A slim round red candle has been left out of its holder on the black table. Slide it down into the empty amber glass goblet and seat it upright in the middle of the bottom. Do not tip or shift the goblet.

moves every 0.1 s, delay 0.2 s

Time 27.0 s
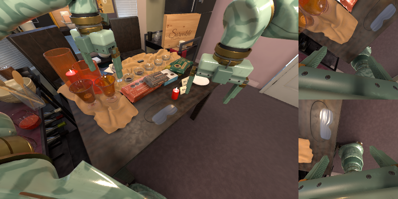C547 R547559313500600500592500460110e599507261 L459548331500600499592499462110e394514309

hold
R500502500 L500502500
R500509500e501506502 L500509500e500507501
R500518501e502513504 L500517501e500514502
R501525501499500500500e504519505 L500524502e499518502
R501526500e505521506 L500526501499500500500e498517501
R500520499e505519505 L500521499e499514501
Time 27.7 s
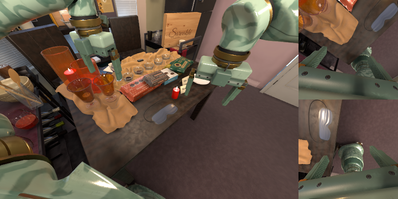C547 R546561311500600499592500460110e599506260 L458550329500600499592499461110e392514308

R500516499e504517504 L500516498e500512501
R500516500e504516504 L500516499e500511500
R500519499e505518505 L500519500e499512499
R500519499e505519505 L499520500e499512498
R500519499e506520506 L499519499501500501500e498511497
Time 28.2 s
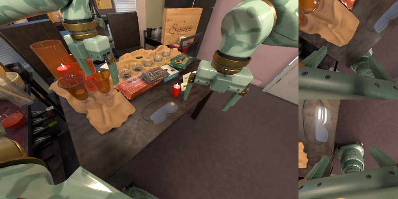C547 R544561306500600499592500460110e599506258 L456550324500600498592499461110e390510303

R499516498e505518505 L499516498e499510497
R499509498501500500500e504513503 L499509497e499508496
R499501498 L499502498500500499500e499504497
hold
hold
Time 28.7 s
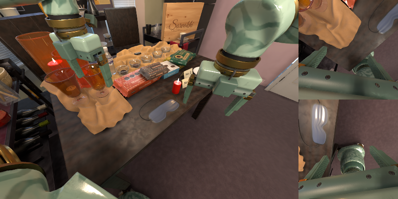C547 R542558300500600500592500460110e599503255 L454547318500600499592499461110e387505296

hold
hold
L505501502
L512502505501501500496e509501511
L523506513502502500500e519503521
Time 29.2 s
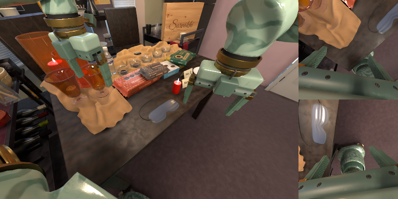C547 R542558300500600500592500460110e599503255 L455548319501600499592499461110e387505297

L533510519502503499496e527500525
L541511522502504498500e533497526
L545511524503505498497
L546512525503505498500
L546512525503504498496
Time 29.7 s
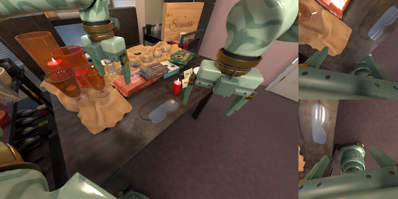C547 R542558300500600500592500460110e599503255 L473552329501600503590500456099e403504310

L546512526503504498500
L546512526504505498496
L547512525504505497500
L547512525503504497497
L546512526503504498500
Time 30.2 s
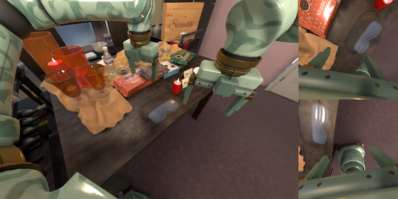C547 R542558300500600500592500460110e599503255 L497559343504600507586500449091e426506320

L546512526503504498497
L546512526503504498500
L546513525503504497496
L545516525503504497500
L543519525504504498496
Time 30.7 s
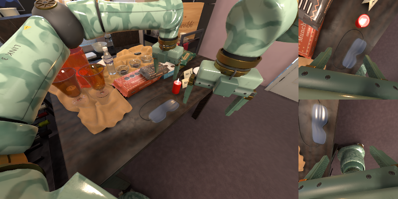C547 R542558300500600500592500460110e599503255 L519565356507599510582500443081e446512324

L537523522504504498500
L531524518504504497500
L519520513504504497500
L509514507503503498500
L502506503
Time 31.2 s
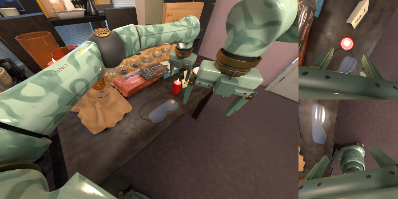C547 R542558300500600500592500460110e599503255 L539578368512598514577500437077e472526320

L500501501501500500497
L500499500501500500497
hold
hold
hold
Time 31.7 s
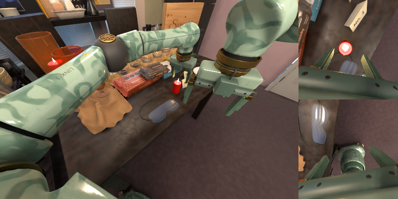C547 R542558300500600500592500460110e599503255 L540580369512598515577500436074e473527320

hold
hold
hold
L499499499
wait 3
L498502502
L497507504
L498515505
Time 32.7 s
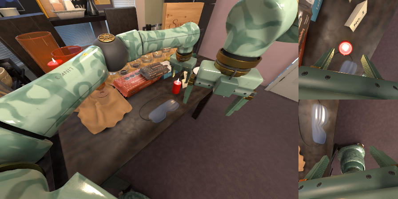C547 R542558300500600500592500460110e599503255 L539580369512598516577501436074e472527321

L499520505499500499500
L501520504
L501518503
L502514501
L502510501
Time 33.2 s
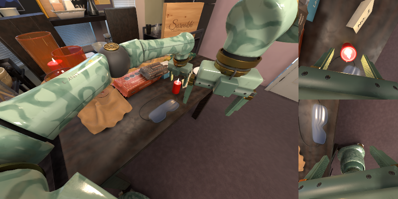C547 R542558300500600500592500460110e599503255 L539590371513598514577499436074e474534320

hold
L500501500
hold
L499499499500500500460
L500499499500500500460
L500499500500500500460
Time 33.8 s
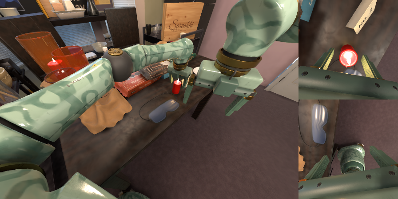C547 R542558300500600500592500460110e599503255 L539593372513598515576499436074e475535320

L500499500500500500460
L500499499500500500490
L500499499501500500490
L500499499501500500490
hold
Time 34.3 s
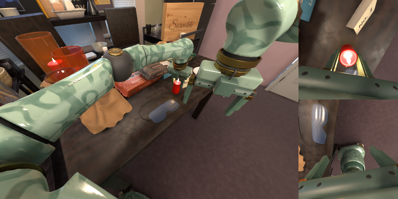C547 R542558300500600500592500460110e599503255 L539593372513598515576500436044e475535320

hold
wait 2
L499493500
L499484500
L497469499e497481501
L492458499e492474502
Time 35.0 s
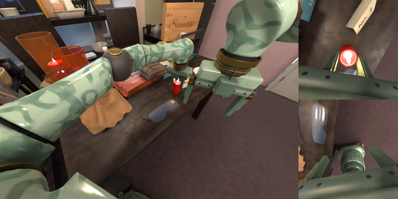C547 R542558300500600500592500460110e599503255 L539591372513598515577500436044e475534320

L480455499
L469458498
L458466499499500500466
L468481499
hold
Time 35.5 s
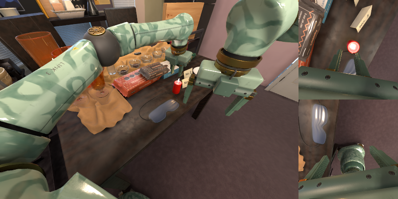C547 R542558300500600500592500460110e599503255 L530570371513598516577500436034e460520324

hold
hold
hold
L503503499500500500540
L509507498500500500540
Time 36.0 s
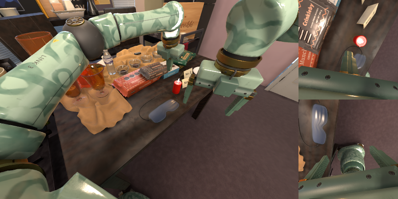C547 R542558300500600500592500460110e599503255 L524568371513598515577499436000e457520324

L516514497500500500540
L522521497500500500536
L525525497
L525528497501500500500
L520529499
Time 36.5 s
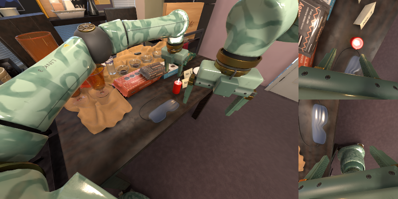C547 R542558300500600500592500460110e599503255 L532575371513598514576499436075e466525323

L513528501
L506524503
L503519503
L502514502
L501510501
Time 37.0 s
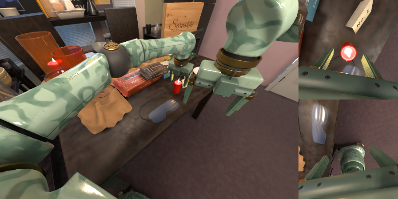C547 R542558300500600500592500460110e599503255 L539590371513598515576500436075e475534320

L501506500
hold
hold
L499499499500500500460
L499499500500500500460
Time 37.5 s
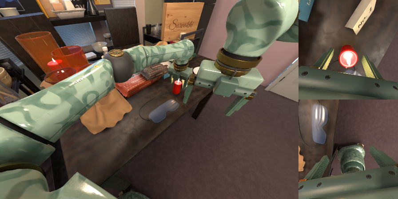C547 R542558300500600500592500460110e599503255 L540594372513598515576500435075e476536320

L500499500500500500460
L500499499500500500460
L500499499500500500490
L500499500500500499490
L500499500500500499490
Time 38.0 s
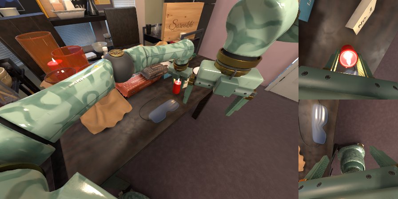C547 R542558300500600500592500460110e599503255 L540594372513598515576500435044e476536320

L499499499500500500500
hold
hold
hold
L500492500
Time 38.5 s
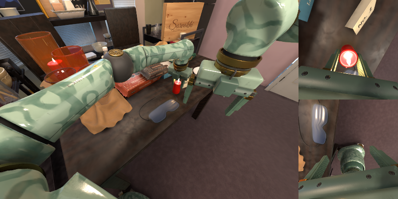C547 R542558300500600500592500460110e599503255 L540594372513598515576500435044e475536320

L499483500
L497469499
L492458499e491475502
L481454499
L468456498
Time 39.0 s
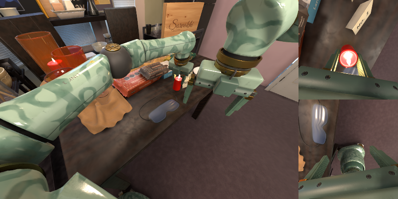C547 R542558300500600500592500460110e599503255 L539583372513598515576500435044e473530320

L457466498
L450474499
L447479498
L445479498e446486501
L445480498500500501500
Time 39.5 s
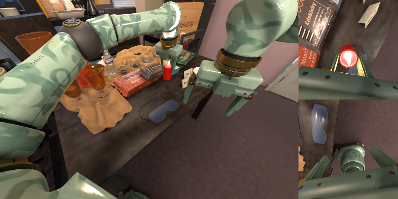C547 R542558300500600500592500460110e599504255 L519567371513598515576500436044e454520325

L445480498
L446481498
L446481498
L446480498
L445480498
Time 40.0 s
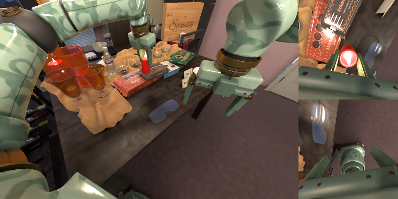C547 R542558300500600500592500460110e599504255 L488556370513598515576500436044e422515322

L445481498
L445482498
L445486498
L444490498
L443496498
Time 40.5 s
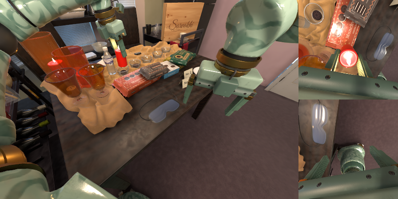C547 R542558300500600500592500460110e599504255 L459547369513598515576500435044e402515314

L443500498
L446503498
L452505498
L466504498
L478502499
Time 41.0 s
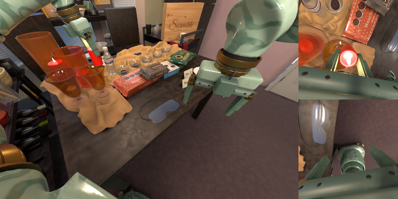C547 R542558300500600500592500460110e599504255 L430547368514598515576499435044e387521304

L490500500
L497500499
hold
L500499499
hold
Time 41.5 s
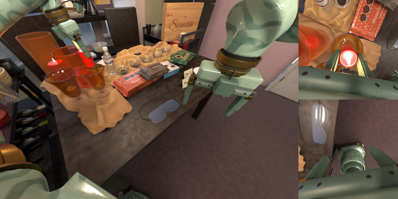C547 R542558300500600500592500460110e599503255 L425548367513598515576499435044e385523302

L500504499
L499511499501500500500
L499520499
L499528498
L499533498
L500534499
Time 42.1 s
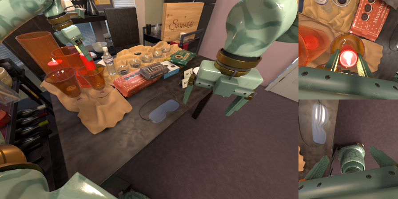C547 R542558300500600500592500460110e599504255 L424555367513598515576500435044e383527301

L500533499
L500531499
L500526499
L500521499
L500517499
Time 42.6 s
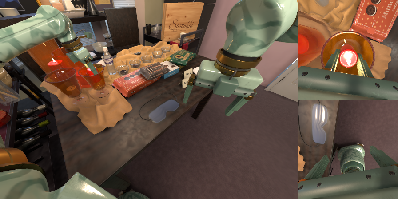C547 R542558300500600500592500460110e599503255 L424572367513598515576500435044e380531299

L500514499
L500510499
L500506499
L500503499
hold
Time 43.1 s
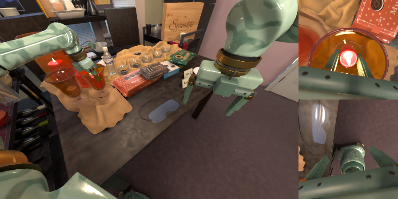C547 R542558300500600500592500460110e599503255 L424582367513598515576500435044e380534298

hold
L500500500500500500510
L500500500500500500506
hold
hold
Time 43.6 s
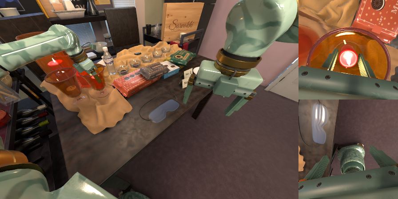C547 R542558301500600500592500460110e599504255 L424582367513598515576500435050e380534298

L500498499
L500493499
L500487499
L499479500e501492502
L500471500500500500503
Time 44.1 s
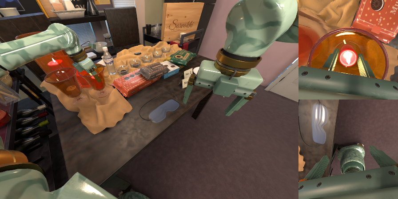C547 R542558300500600500592500460110e599504255 L424580367513598515576500436050e380533298

L500461499
L500455499500500500517
L500453499
L500457499500500501505
L500468499
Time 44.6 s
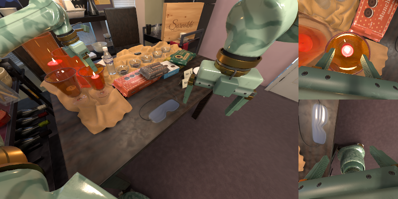C547 R542558300500600500592500460110e599503255 L424559367513598516576500435070e382527300

L500481500
L500491500
hold
hold
hold
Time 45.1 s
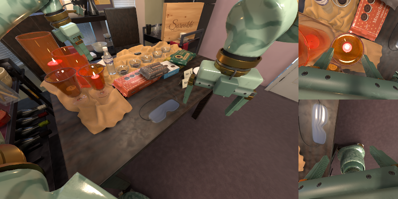C547 R542558300500600500592500460110e599503255 L424550367513598515576500436075e384524302

hold
hold
L500500499
hold
hold
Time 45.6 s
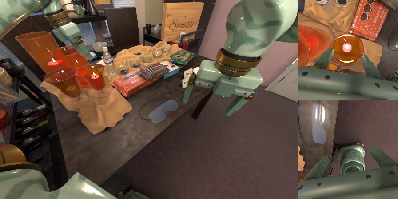C547 R542558300500600500592500460110e599503255 L424550367513598515576500435075e384524302

hold
hold
hold
hold
hold
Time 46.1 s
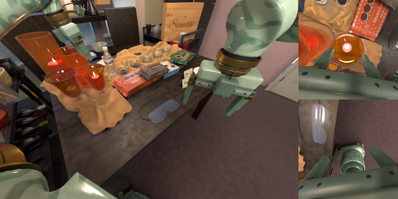C547 R542558300500600500592500460110e599503255 L424550367513598515576500435075e384524302

done
